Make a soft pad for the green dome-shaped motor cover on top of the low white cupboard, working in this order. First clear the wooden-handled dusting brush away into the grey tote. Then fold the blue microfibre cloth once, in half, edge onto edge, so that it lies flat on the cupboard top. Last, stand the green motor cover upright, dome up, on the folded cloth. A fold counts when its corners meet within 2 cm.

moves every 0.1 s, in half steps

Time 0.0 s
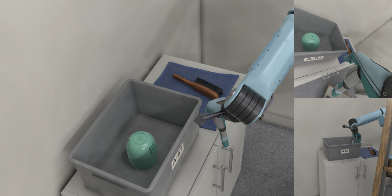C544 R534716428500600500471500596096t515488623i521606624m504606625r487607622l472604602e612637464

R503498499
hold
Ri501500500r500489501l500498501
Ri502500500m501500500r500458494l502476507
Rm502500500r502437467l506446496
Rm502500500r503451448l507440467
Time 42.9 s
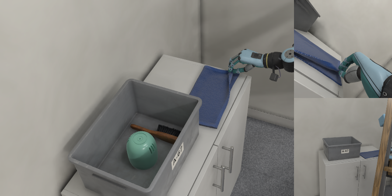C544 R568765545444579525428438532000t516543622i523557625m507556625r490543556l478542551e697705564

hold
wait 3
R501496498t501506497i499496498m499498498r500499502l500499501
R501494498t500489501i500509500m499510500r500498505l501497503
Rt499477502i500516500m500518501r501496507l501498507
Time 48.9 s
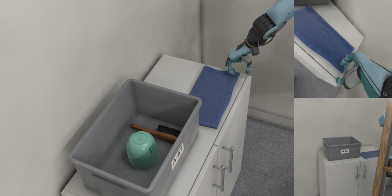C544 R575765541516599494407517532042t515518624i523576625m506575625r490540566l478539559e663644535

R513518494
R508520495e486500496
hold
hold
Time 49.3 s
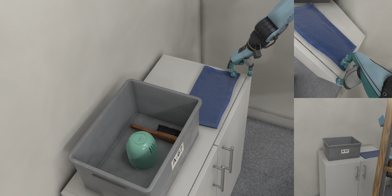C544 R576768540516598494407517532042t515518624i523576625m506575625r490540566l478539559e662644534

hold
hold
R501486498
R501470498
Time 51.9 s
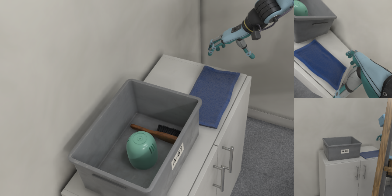C544 R561731526500600500405500530096t514467610i521626610m504625612r484611614l471597603e669628517

Rt501497496r504516493l499524484
Rr503509495l502506493
R497496493t500503503i500496504m500496504r502498503l503499501
R486490485t500504505i500495505l501499501
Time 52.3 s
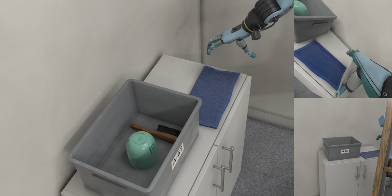C544 R561731526500600500405500530096t515465607i521629608m504629609r487629606l470622586e669628517

R468480467i500494504m500495504
R449468449t500503503i500498501m500499501l500499502
R432460434t500503501i500496502m500498501
R419454421t500500499i500500501l500502498
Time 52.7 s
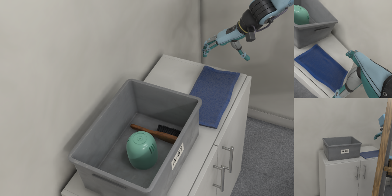C544 R553727519500600500405500530096t515469612i521623612m504625613r487624610l470621588e664628515

R411454414t500501500i500501500m500499500l501499501e431502475
R406458407t500505503i500498501m500498501e423506473
R405464406t500499500i500499500m500500501
R403472405t500499500m500501500
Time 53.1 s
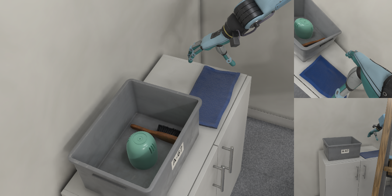C544 R538720505501600500405501530096t515472613i521622614m504623614r487624610l471620589e651629512

R403478405t500502501i500498501m500499500
R403484405t500499500i500501500m500499500
R403490405t500501501i501500500
R401492404t500504502i500499501m500499501
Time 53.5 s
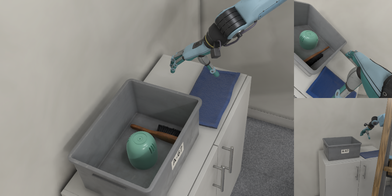C544 R521717489501600500405501530096t515471613i521622613m504623614r487624610l471620589e636635508

R401494404t500499499i500501499m500501500
R401496404t500498499m500501500
R403496405e401550443
R403496405
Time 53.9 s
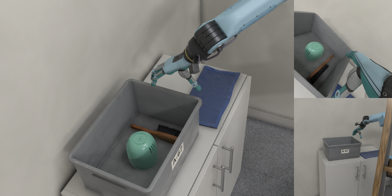C544 R504716474501600500405501530096t515471613i521623613m504624614r487624610l471620589e618643501

R403500405
R403510405
R406526407
R411544412
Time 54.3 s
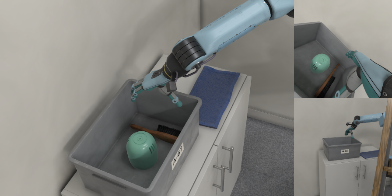C544 R487718458501600500405501530096t515470613i521623613m504624614r487624610l471620589e602654490

R422560421
R433570432
R447564448
R463552461
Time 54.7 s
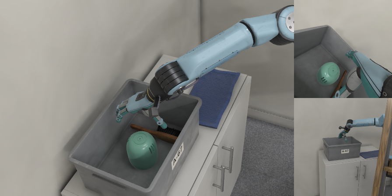C544 R475729446501600500404501530096t515470613i521623613m504624614r487624610l471620589e590668478

R478532478
R491516488
hold
hold
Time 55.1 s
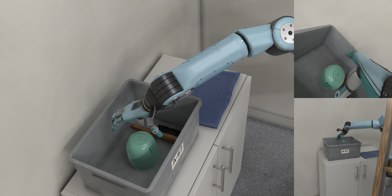C544 R472733444501600500405501530096t515470613i521623613m504624614r487624610l471620589e587673475

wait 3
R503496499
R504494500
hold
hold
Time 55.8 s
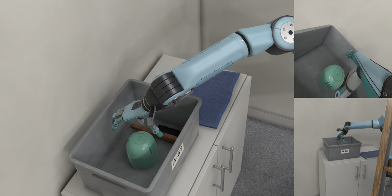C544 R472733444500600500405500530096t515470613i521623613m504624614r487624610l471620589e587673475

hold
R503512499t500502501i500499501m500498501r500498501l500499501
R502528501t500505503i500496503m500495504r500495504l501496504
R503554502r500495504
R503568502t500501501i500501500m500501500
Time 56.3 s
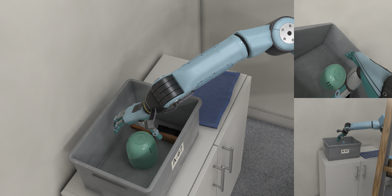C544 R472737444500600500404500530096t515474615i521620615m504620617r487620613l472617593e587674476

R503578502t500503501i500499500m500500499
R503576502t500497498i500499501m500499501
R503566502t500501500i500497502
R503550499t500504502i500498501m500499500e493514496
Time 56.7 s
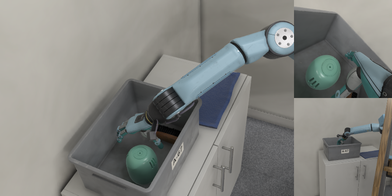C544 R472750444501600500405501530096t515474615i521619616m504619618r487619614l472616593e585678477

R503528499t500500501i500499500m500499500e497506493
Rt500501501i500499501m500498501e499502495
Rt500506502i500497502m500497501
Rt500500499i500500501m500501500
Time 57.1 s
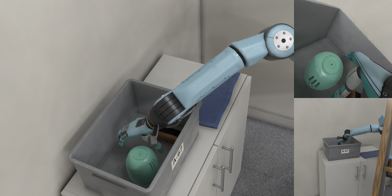C544 R472754444500600500405500530096t515478617i521617617m504617618r487619614l472616593e584679476

Rm500501500
hold
R503488499
R503472499t500499500
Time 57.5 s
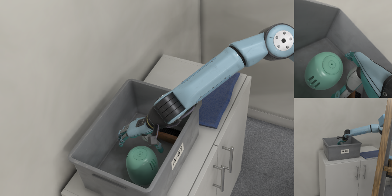C544 R472754444500600500405501530096t515476616i521618617m504618618r487619614l472616593e585679476

R503446499
R501418498
R502406478
R503412444
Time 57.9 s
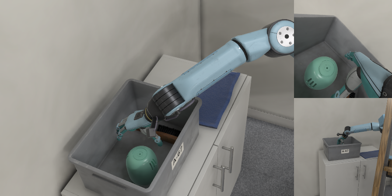C544 R472743444500600500405500530096t515476616i521618617m504618618r487619614l472616593e586675476

R505452417
R505504410
R504552428
R503580455
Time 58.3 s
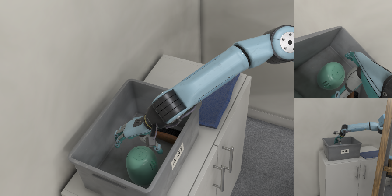C544 R472741431501600500405501530096t515476616i521618617m504618618r487619614l472616593e585676467

R501580482
R503568495
R503544499
R503524499
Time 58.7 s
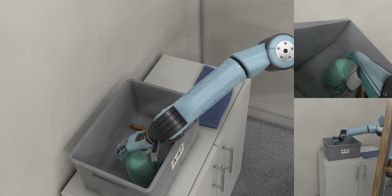C544 R472753428501600500405501530096t515476616i521618617m504618618r487619614l472616593e583681466

hold
hold
hold
hold
Rt500503502i500495503m500497502r500496503l500496503
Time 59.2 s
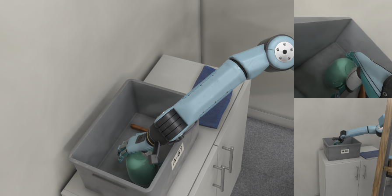C544 R472754428500600500405500530096t515476616i521618617m504618618r487619615l472616594e582682466

Rt500507504i500491505m500493504r500493505l500493505
Rt500510506i500489506m500490506r500490506l500491507
Rt500509505i500489505m500489505r500489504l500492506
Rt500506503i500489503m500489503r500489502l500492506
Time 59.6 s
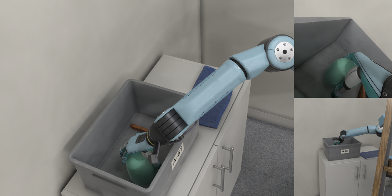C544 R472754428500600500405500530096t515486622i521605624m504606625r487606621l472605602e582682466

Rt500506502i500501500m500489501r500489501l500492505
Rt500502501i500497501m500499500l500494503
Rt500512503i500491502m500498500
Rt500524504i500484503m500495501r500497501
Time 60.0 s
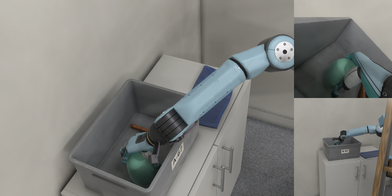C544 R472754428500600500405500530096t515487623i521602625m504604625r487599621l473595607e582682466

Rt500533504i500483503m500491501r500496501
Rr500495501
Rt499527503i499483503m500490501r501495501
Ri499482503
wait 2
R504480500
R507460504
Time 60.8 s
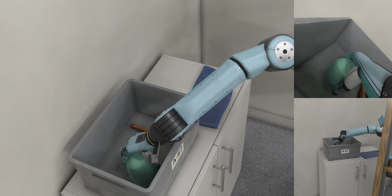C544 R473753428500600500405500530096t516490623i521602625m504604625r487600622l473595607e582681466

R515432518
R527412533
R543400553
R555394568t498527503m501490501e555404563
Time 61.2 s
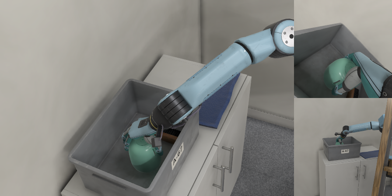C544 R477740434500600500405500530096t516490623i521602625m504604625r487600622l473595607e587673471

R562396576
R565394578
R564396580
R566396581
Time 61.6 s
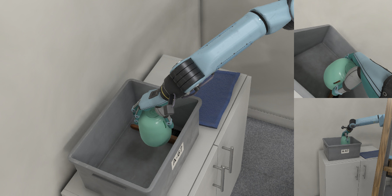C544 R487722448500600500405500530096t515491623i521602625m504604625r488600622l473595607e598657483

R567398582
R570404586
R573418592
R579434598
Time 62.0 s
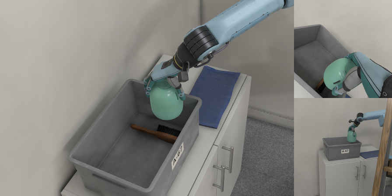C544 R499708462500600500405500530096t515491623i521602625m504604625r488600622l473595607e612645493

R585456604
R587472608e601448553
R589486612
R588494613
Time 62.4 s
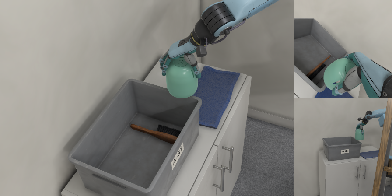C544 R513703481500600500405500530096t515491623i521602625m504604625r488600622l472596607e628636502

R588504613
R588514611
R581536602
R575562593e562490532
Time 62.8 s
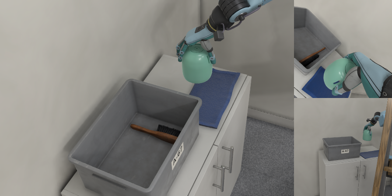C544 R527707499500600500404500530096t515491623i521602625m504604625r488600622l472596607e644632510

R562592576
R552612561
R542624551
R538626546
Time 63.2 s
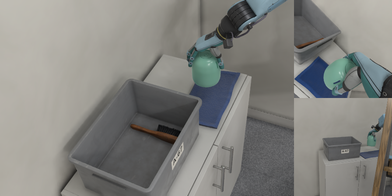C544 R536726510500600500405500530096t515491623i521602625m504604625r488600622l472596607e649632514

R533624538
R526618530
R518600517
R510580506t499526503e464520502
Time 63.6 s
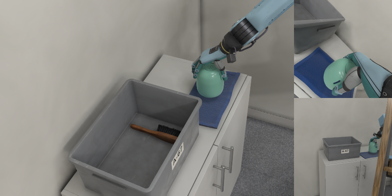C544 R539743515500600500405500530096t515491623i521602625m504604625r488600622l472596606e644636518

R504558500
R501540498
R501524498
hold
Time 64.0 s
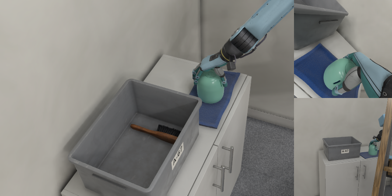C544 R540752515500600500405500530096t515490623i521602625m504604625r488600622l472596606e640639518

hold
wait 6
R501500498t500513503i499491502m500495501r500497500l500501500
R501502498t499500500i500499500m500500501r500500501l500501500
Rt500499500i500501500m500501500r500501500
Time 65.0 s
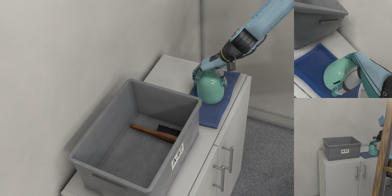C544 R540753515500600500405500530096t515488623i521602625m504604626r487600622l472597606e640640519

Rr500501500
R501498498i500501500m500501499r500501500l500502499
R501494498t500501500m500501500r500502500
R501482498t500498499i500503499m500505498r500505500l500505497
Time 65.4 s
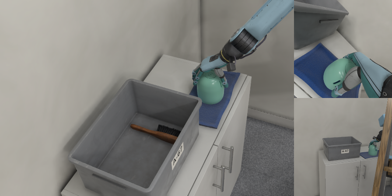C544 R540753515500600500405500530096t515487622i521605624m504606625r487602622l473596606e640640519

R501466498t500494497i500507497m500508496r500509498l499510495
R501446498t500491495i500509495m500510494r500511495l499514492
R501430498t500492495i500509494m500510493l499515490
R501406498t500492495i500509494m500510493r500507495l500510492
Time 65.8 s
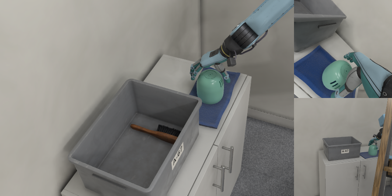C544 R540746515500600500405500530096t515478618i522614620m504617619r487613618l472609599e643636516

R501386498t500494496i500507495r500508494
R501376498m500503498r500507495l500504496
R501380498m500499501l500504497
R501402498
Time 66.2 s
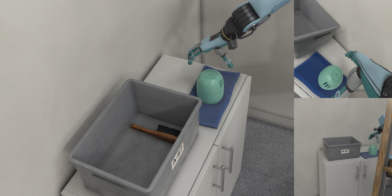C544 R540727515500600500405500530096t515473614i522621615m504623615r487622612l473614595e652631515

R501428498l499504496
R501458498
R501480498
hold
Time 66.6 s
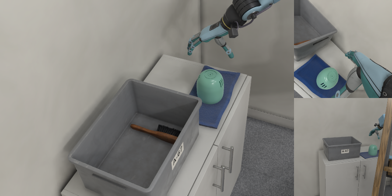C544 R540717515500600500404500530096t515473614i522621615m504622616r487622612l472618592e655630515

hold
hold
hold
hold
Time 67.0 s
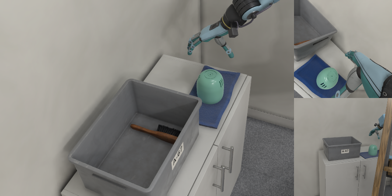C544 R540717515500600500405500530096t515473614i522621615m504622616r487622612l472618591e656630515

hold
hold
hold
hold
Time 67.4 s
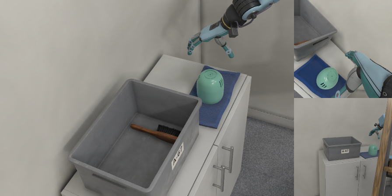C544 R540717515500600500405500530096t515473614i522621615m504622616r487622612l472618591e656630515

done
